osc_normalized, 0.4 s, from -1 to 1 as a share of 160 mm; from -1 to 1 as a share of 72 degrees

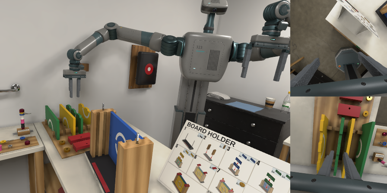R 194 -817 230, 0 0 -100, 67 -74 0, 32. L 504 133 496, 0 0 -100, 0 -100 0, 128. Base. Camera 1304 -317 551, -97 -4 -24, -6 99 10

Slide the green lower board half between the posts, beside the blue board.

[-0.013, -0.012, -0.004, 0.000, 0.000, 0.000, 0.50, 0.002, 0.001, -0.001, 0.000, 0.000, 0.000, -1.00, 0.000, 0.000, 0.000]
